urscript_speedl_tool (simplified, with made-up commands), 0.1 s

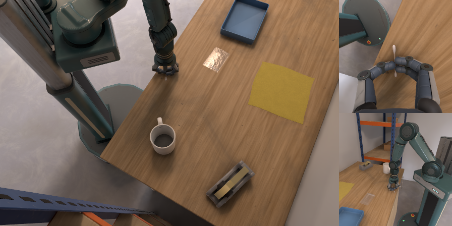R -38 854 512, 0 100 0, 100 0 3, 0, tips 0 -7 108, 10 5 109, -10 5 109. Camera 853, -3 93 37, 100 3 0

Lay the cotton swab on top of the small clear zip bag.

speedl(in_tool([-0.003, 0.007, -0.018, 0.00, 0.00, 0.00]), a=5)
rq_move(254)
set_thumb([0.000, 0.000, 0.000])
set_index([0.000, 0.000, 0.000])
set_middle([0.000, 0.000, 0.000])
